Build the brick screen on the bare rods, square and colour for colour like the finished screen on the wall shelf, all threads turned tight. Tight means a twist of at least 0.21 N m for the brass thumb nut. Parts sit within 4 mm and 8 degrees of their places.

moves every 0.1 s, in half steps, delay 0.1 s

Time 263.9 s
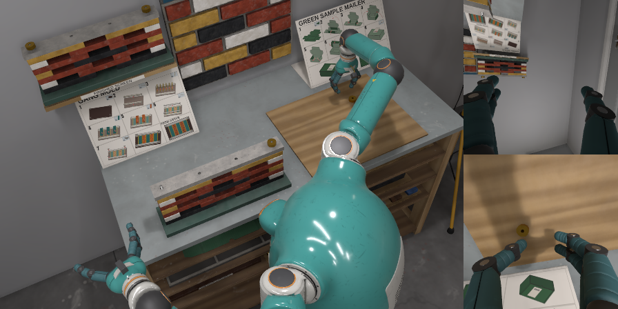C550 R583831609500600499405499470044t500469646i512530647m488530647e599756538 L401743384438525574423500436126t500575645i512426647m488426647e492746292

R555520519501484498500
R528510512501490498500
hold
hold
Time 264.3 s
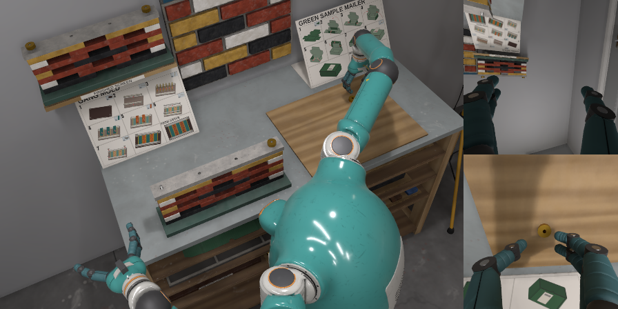C550 R593835613500600500408500460044t500469646i512530647m488530647e595758541 L401743384438525574423500436126t500575645i512426647m488426647e492746292

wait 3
R500500500
hold
hold
R500500500
hold
R500502500t500505500i500495500m500495500
R494520498t500506500i500494500
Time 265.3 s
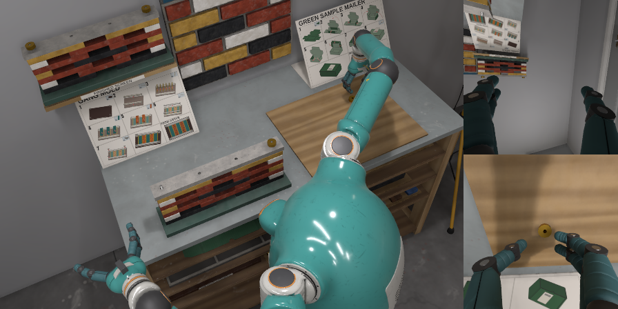C550 R593835613500600500408500460044t500469646i512529647m488530647e595758541 L401743384438525574423500436126t500575645i512426647m488426647e492746292

R490540498499500502500i500494500m500495500
R492548499t500506500i500494500m500495500
R496546500t500506500i500494500m500495500
R501544498t500506500i500494500m500495500
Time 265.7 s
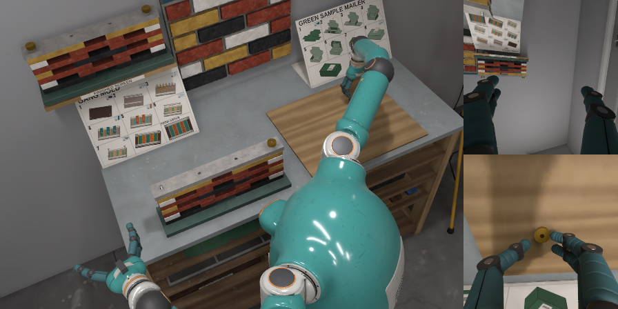C550 R592843612499600499408499460030t500476646i512522647m488524647e592758543 L401743384438525574423500436126t500575645i512426647m488426647e492746292

R503538499t500506500i500494500m500495500
R500528500t500506500i500494500m500495500
R500516500t500505498i500495498m500497499
Rt500508497i500493497m500494498
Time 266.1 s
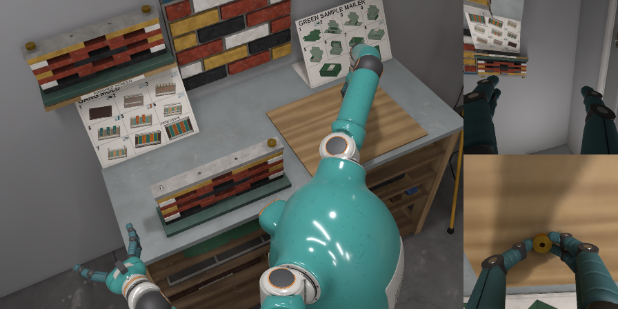C550 R592850612499600499408499461023t500480647i512519648m488521647e584757547 L401743384438525574423500436126t500575645i512426647m488426647e492746292

Rt500509496i500493497
Rm500493498
Rt500510497i500492498m500492498
R498490499t500511496
R496464498t500512496i500491497m500491497
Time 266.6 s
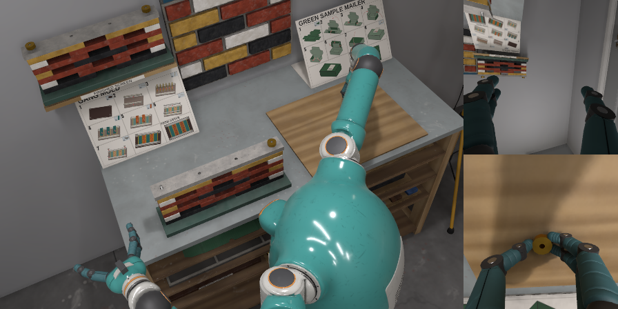C550 R592851612499600499408499461022t500480646i512519647m488521647e584757547 L401743384438525574423500436126t500575645i512426647m488426647e492746292

R487442490500496500500e543474471
R461430468500486500500t500513495i500489496m500489496
R433424449500472500500
R409430439502462501500t500515494i500489496m500489496
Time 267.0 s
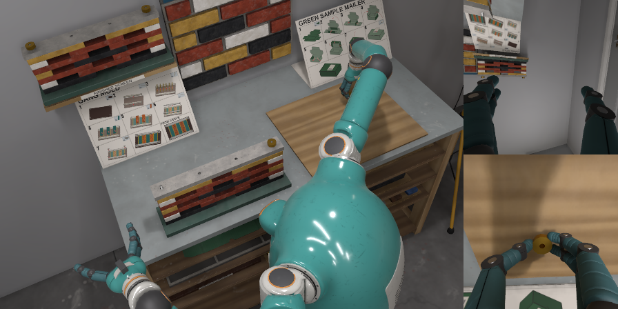C550 R589841609500600498410499456022t500480646i512518647m488521647e592753541 L401743384438525574423500436126t500575645i512426647m488426647e492746292

R398450430500456500500
R395458426500454500500t500517493i500487496m500487496
R395458426499452502500
R395458424497452501500t500518492i500486495m500486495
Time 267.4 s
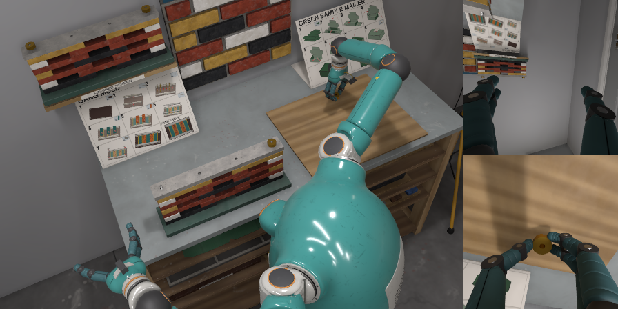C550 R568829595501600500428501431021t500481645i512518647m488521646e601746532 L401743384437525574424500436126t500575645i512426647m488426647e492746292

R396458423497454501500e502502501
R394458424500454500500t500519492i500485494m500484495e496506509
R394458424500454500500
R395458424497454501500t500520491i500483494m500483494
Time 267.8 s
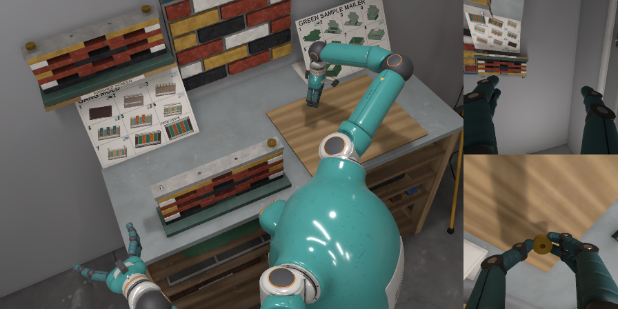C550 R546819578501600500456501410021t500481645i512518647m488521646e602746531 L401742384437525574423500436126t500575645i512426647m488426647e492746292

R395458424497454501500
R395458424499454502500t500522490i500482493m500482493
R395458424500454500500
R395458424498454499500t500523489i500481492m500480492
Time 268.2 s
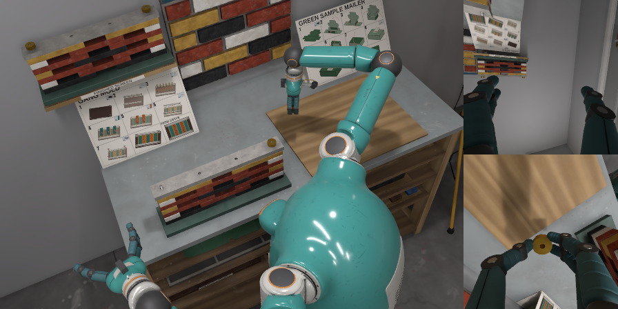C550 R523811562501600500489500401021t500481645i512518647m488521646e594747538 L401743384438525574424500436126t500575645i512426647m488426647e492746292

R395458424498454499500
R395462424500454500500t500525488i500480492m500479492
R396466423500454500500
R394476422499454502500t500526487i500479491m500478491e382502525
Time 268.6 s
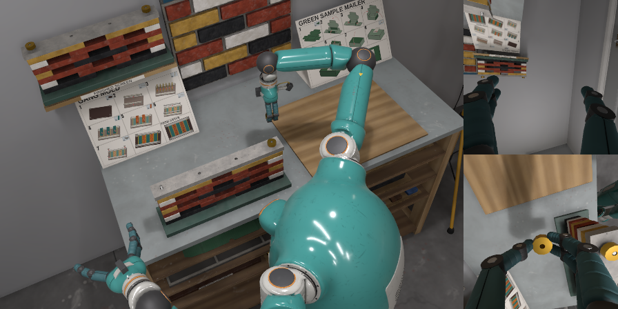C550 R501802546501600500524500403020t500482645i512518646m488520646e575750548 L401743384437525574424500436126t500575645i512426647m488426647e492746292

R391484420499454502500e373498513
R390492422500454500500t500528486i500478491m500477491e368498502
R390498422498454499500
R391498420500454500500t500529485i500476490m500476490
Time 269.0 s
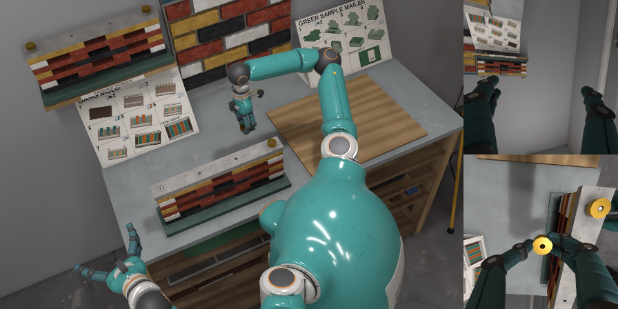C550 R478799529501600500555499417020t500482645i512518646m488520646e547750551 L401743384438525574424500436126t500575645i512426647m488426647e492746292

R392500418499454502500
R393500421499454502500t500530484i500475489m500474489e380502455
R393500421499454502500
R391500420501454503500t500531482i500475488m500473488
